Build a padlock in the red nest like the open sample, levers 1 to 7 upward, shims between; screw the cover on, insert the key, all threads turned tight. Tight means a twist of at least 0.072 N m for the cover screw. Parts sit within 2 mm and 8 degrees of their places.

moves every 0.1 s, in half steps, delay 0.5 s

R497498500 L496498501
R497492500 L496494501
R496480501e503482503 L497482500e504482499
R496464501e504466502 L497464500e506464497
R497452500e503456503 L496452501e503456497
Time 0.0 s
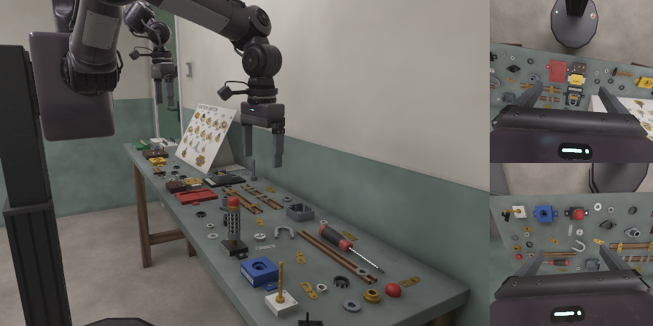C515 R509549436500600500449500586110e446458400 L433525530500600500449500586110e372431577

R497448500e501456504 L496450501e500458497
R496452501e503458503 L497454500e503460497
R496456501e503460503 L497458500e503460497
R497460500e504462502 L497462500e503460497
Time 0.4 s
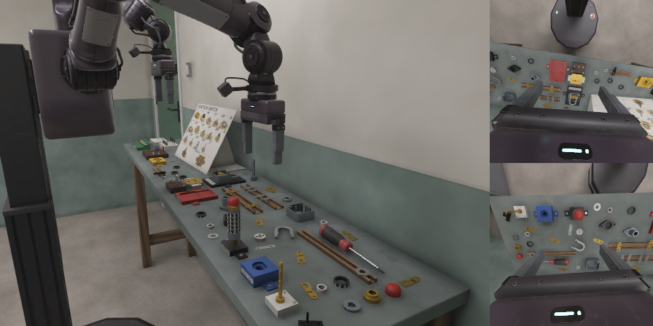C515 R509546436500600500449500586110e446457400 L433522530500600500449500586110e372429577

R497468500e506464500 L496470501e507462499
R496482501e508476500 L496482501e511472500
hold
hold
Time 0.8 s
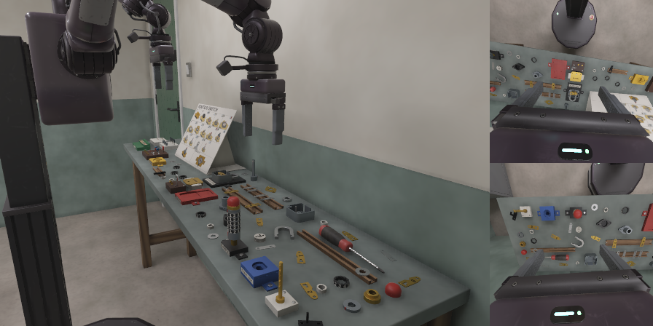C515 R509536436500600500449500586110e445447400 L433511530500600500449500586110e371420577

R497498500
hold
hold
hold
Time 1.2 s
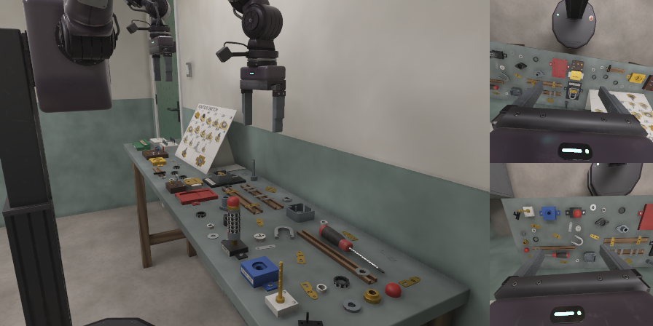C515 R509530436499600500449499586110e446440400 L433506530500600500449500586110e372412577

R496500498
R494502497503500500500
R492506494
R490510493506500500500
R487514493507500502500e493522481
R486518494510500502500e493530479
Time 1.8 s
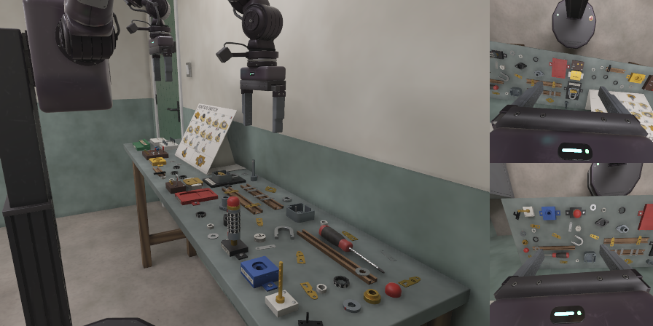C515 R509530436500600500449500586110e446440400 L433506530500600500449500586110e372412577

R483524497510498502500e495532477
R482528501510496502500e495536477
R480532508511494503500e498542477
R478536515514492503500e499548479
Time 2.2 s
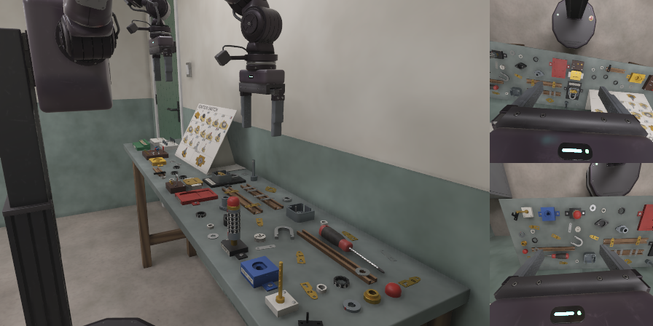C515 R508532435499600503449497586110e445441398 L433506530500600500449500586110e372412577

R475538523515490505500e499550479
R474542533517488503500e505554485
R475542543517486503500e510560488
R475542555517482503500e516566491
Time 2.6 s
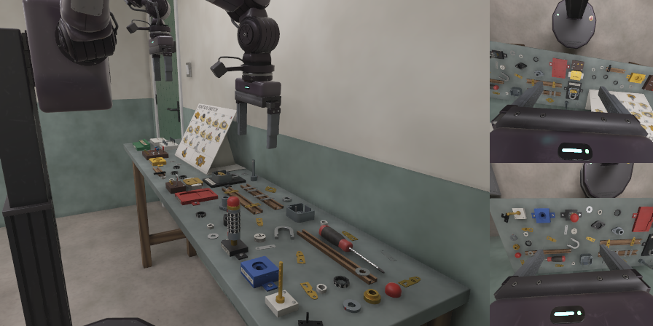C515 R505539434497599512448489584110e442451391 L433506530500600500449500586110e372412577

R474540566516478502500e524562502
R473536576516474502500e530556508
R470532581516470502500e534558512
R471524586514468498500
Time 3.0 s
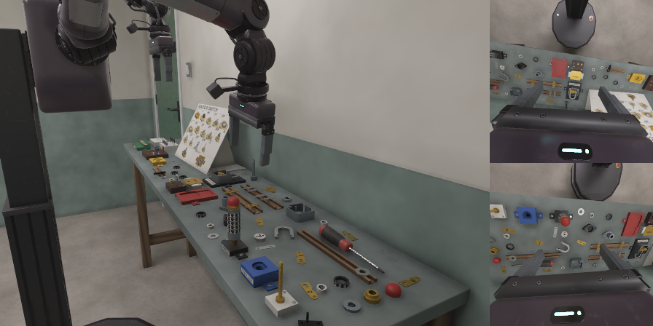C515 R500547439493597522442478579110e442459388 L433506530500600500449500586110e372412578

R469520587513466496500e538548522
R471514586511462495500e543544531
R471510583509460492500e546536537
R473506579506460492500e547520541
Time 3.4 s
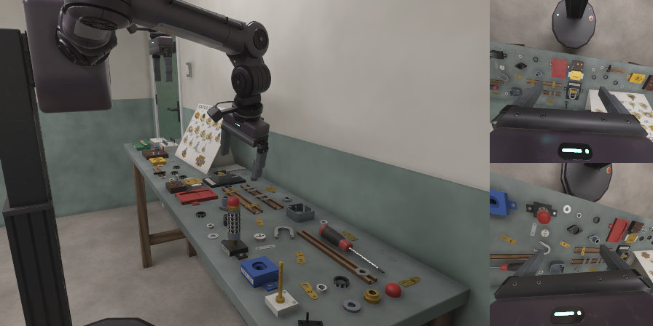C515 R495556453486594532431468565110e446472388 L433506530500600500449500586110e372412577

R474500571503460489500e551498545
R477496563502460487500e547490546
R480496552498460486500e544488549
R483496541496462484500e543480548
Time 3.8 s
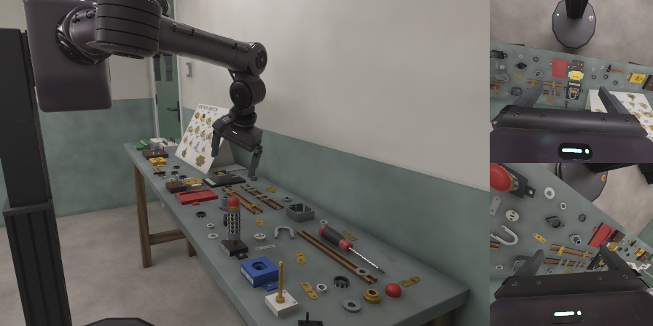C515 R489562474478590537414464537110e457484395 L433506530500600500449500586110e372411578

R489494532495464483500e537474545 L497500500
R495492524492464483500e534468548
R500492517492466483500e527468543
R504492510492470483500e520466542
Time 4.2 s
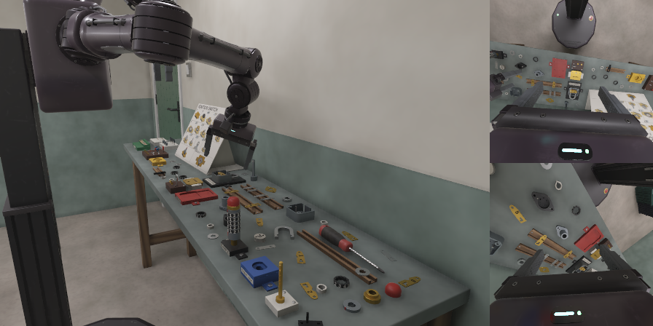C515 R484562489475592531404472507110e468483405 L433506531500600500449500586110e372412577

R508490503489474483500e517462539
R513488499489478483500e513460534
R513488496489480486500e511464531
R513488493490482487500e506464527
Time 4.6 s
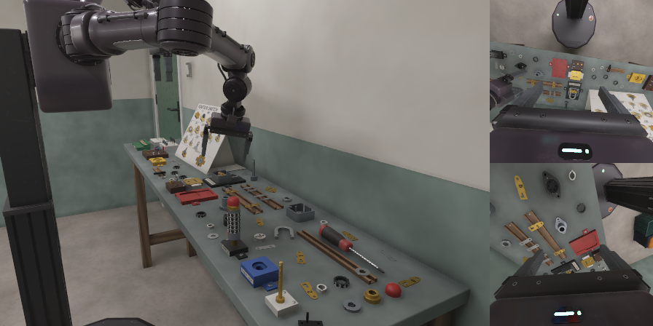C515 R483561496479595521403482483110e473478413 L433506530500600500449500586110e372412577

R514490492490486487500e505470523
R512490492492488488500e504476521
R510490493493490493500e502480517
R507492496494494494500e501482513
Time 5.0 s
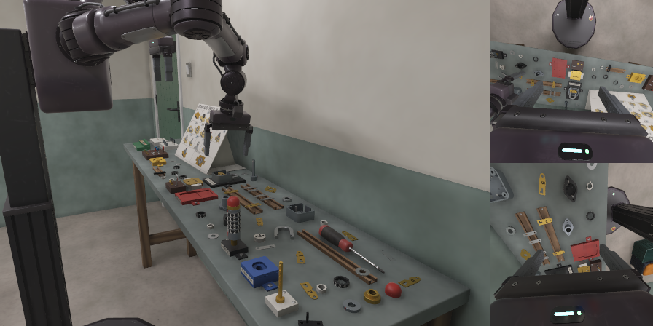C515 R486559496490599509407494463110e477468422 L433506530500600500449500586110e372412577

R503496497
R499496499499498499500
hold
hold
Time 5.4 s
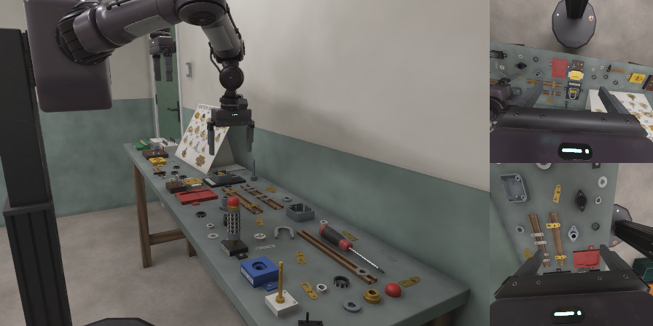C515 R489558495497600503411499454110e478463425 L433506530500600500449500586110e372411577

hold
hold
hold
R494498503
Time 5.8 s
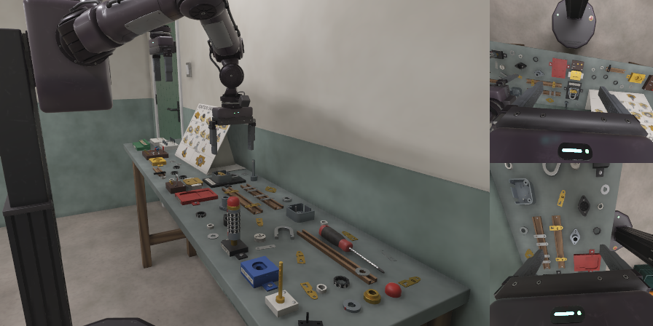C515 R490557494499600500413500451110e477461426 L433506530500600500449500586110e372412577

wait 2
R499500501501500499468 L494500503500498500500
R507514504 L493508513500492500500
R518532508 L488516525500482500500
R535554516 L482526545500466500500
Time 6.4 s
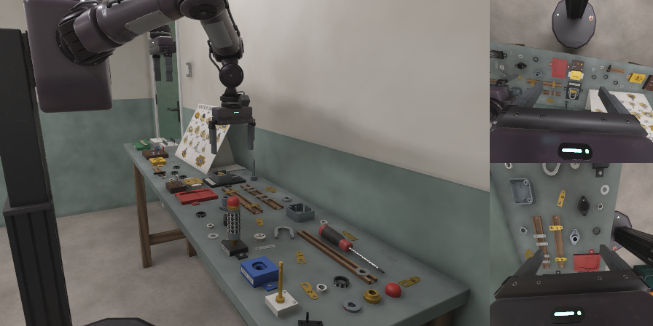C515 R490557494499600500413499451110e478461426 L433506530500600500449500586110e372412577

R547574524499500499500 L479536559499450499500
R552580525 L476540564499438499500e498532559
R550576524 L474540563500430500500e500538561
R543564520e513544543 L473538559500426500500
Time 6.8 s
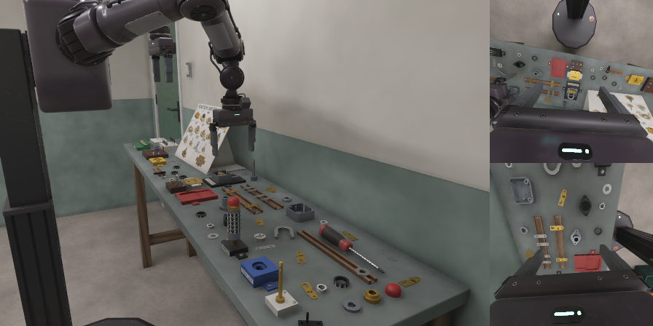C515 R492560495500600501413500451110e479462428 L432508533500600500443499582110e372413579

R532550511e509540530 L473536556501424499500
R520532506e505528523 L475534555503422500500e488530539
R510518504 L477534552501420501500e485536536
R503508503 L479534553500420500500e485542542
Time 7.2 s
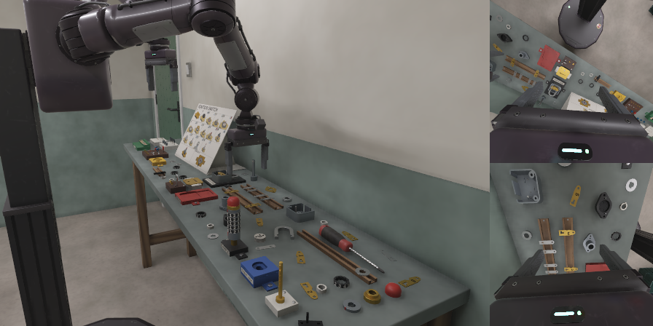C515 R502575499500600500413500451108e482468437 L428515545500600499416500555110e370417589

L479532553500420500500e486550549
L477534552500420500500e483548543
L479534550500418500500e479538533
L480532549501418499500e477534528
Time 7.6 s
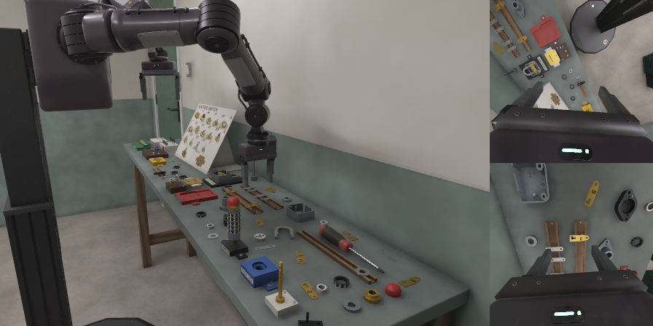C515 R509586502500600500413500451078e484475443 L423524557500600500400500499110e367424600

L480530549501418499500e475534523
R499498499 L480530549500418500500e474534522
L480532549500420500500
L480532549500420500500
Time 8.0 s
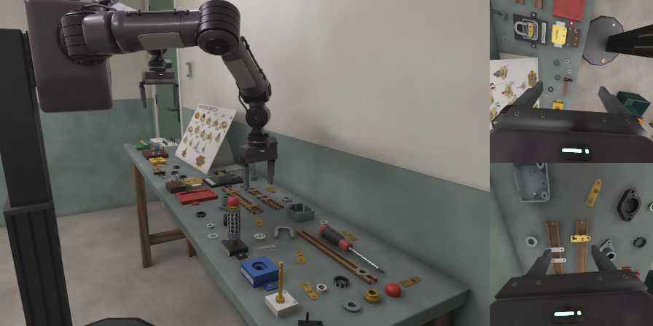C515 R509586502500600500413500451078e484476444 L419532571500600499425499434110e361436611

L479532550500420500500
L480532552501420501500e473550521
L479534553503420500500e471550516
L479536553501420499500e469540511
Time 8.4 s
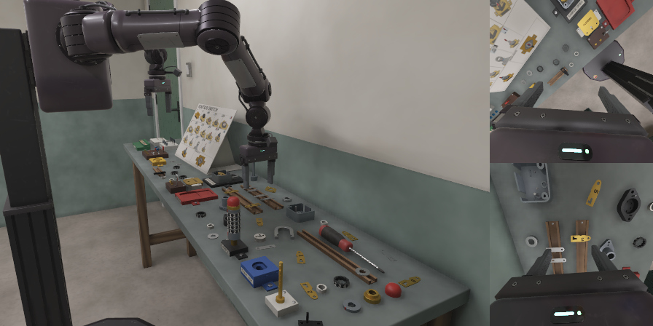C515 R509586502500600500413500451078e484476444 L415539580500600499471500404110e356442615

L477536555500422500500
L477536557500426500500
L477538557500428500500e473546504
L479536556501434501500e472548505
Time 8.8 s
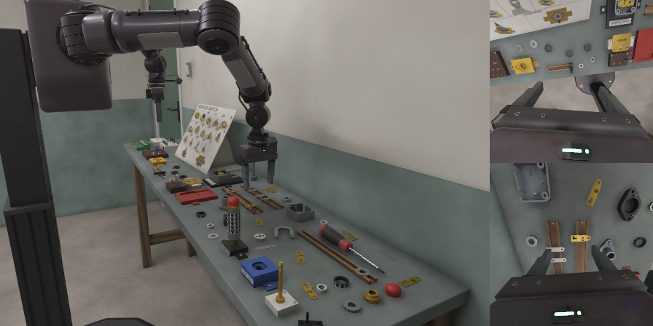C515 R509586502500600500413500451078e484476444 L411547594500600500540500408110e346455621

L479534553503444500500e479540501
L480528546501458499500
L485522536500468500500
L489516524501480501500
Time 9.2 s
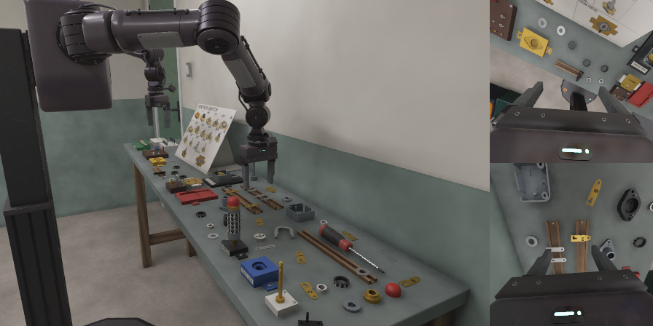C515 R509586502500600500413500451078e484476444 L406556607500600499584499446110e338465622

L493508513500490500500
L497502503500496500500
L499500499501498499500
hold
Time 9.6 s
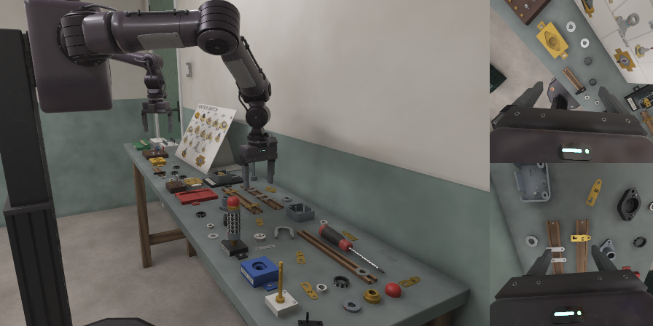C515 R509586503500600500413500451078e484476444 L403562617500600499597499475110e333471622

hold
hold
hold
R500500497 L499496496
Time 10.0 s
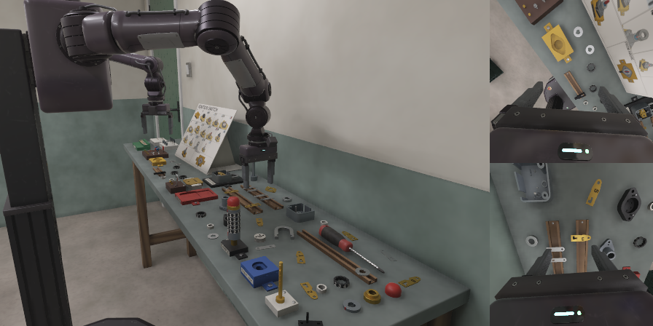C515 R509586502500600500413500451078e484476444 L402564620500600500599500483110e332472622

R500500494
R500498494
hold
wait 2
B502496498
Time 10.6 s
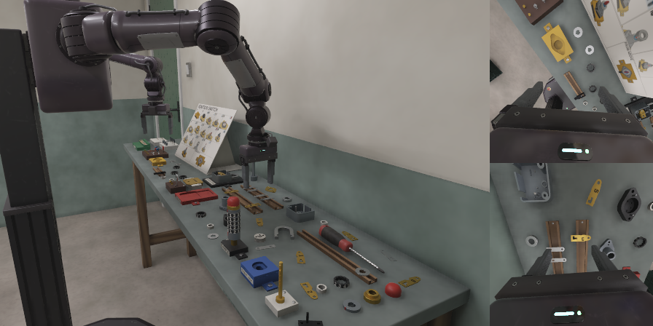C515 R509586502500600500413500451078e484476444 L402564619501600500599499483110e331472622

B507485494
B512471488
B517460484
R510506488501502501500 B518457483
